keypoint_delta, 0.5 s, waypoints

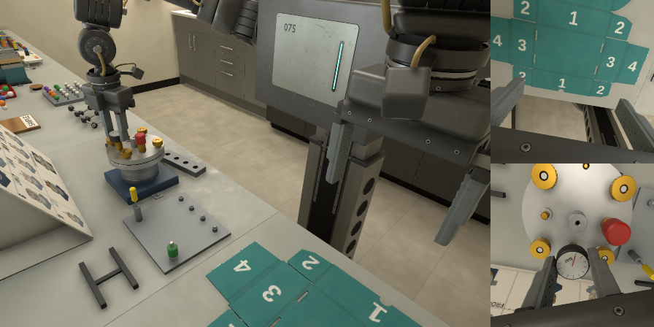R -308 351 681, 0 100 0, 90 0 -43, 37. L 148 193 247, 0 100 0, -65 0 76, 110. Base. Camera 517, 1 53 85, 100 -3 0

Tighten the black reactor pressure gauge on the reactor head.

R500501500490500514509500487 L500500500 B500500500
